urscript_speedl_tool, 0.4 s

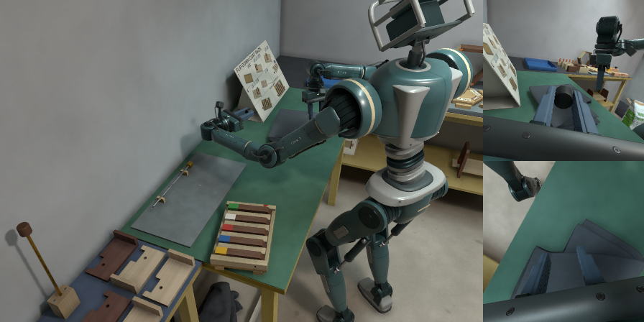R 299 848 1426, 7 98 -18, -93 0 -37, 40. L 1 792 1380, 76 -1 65, 65 1 -76, 25. Base. Camera 989, -2 60 80, 100 3 0

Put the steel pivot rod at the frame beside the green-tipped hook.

speedl(in_tool([0.000, 0.000, 0.000, 0.00, 0.00, 0.00]), a=5) # right
rq_move(161) # right
speedl(in_tool([0.000, 0.000, 0.000, 0.00, 0.00, 0.00]), a=5) # left
rq_move(254) # left
set_base([-0.004, 0.050, 0.262])
